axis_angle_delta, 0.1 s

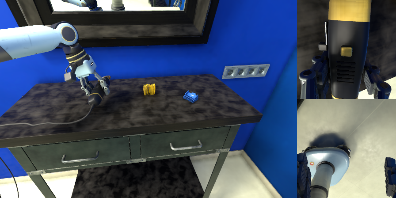R 515 -241 53, -1 0 -100, 0 -100 0, 104. L 435 512 64, 26 -19 -95, 50 -82 30, 44. Camera 143 55 362, 67 51 -54, 60 -80 0

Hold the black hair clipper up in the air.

right position: 0.1 0.6 0.2; rotation: 0.75 -0.36 0.56 2.7; gripper: 7.5
left position: 1.9 -6.2 1.6; rotation: -0.48 -0.73 -0.49 13.4; gripper: 3.5
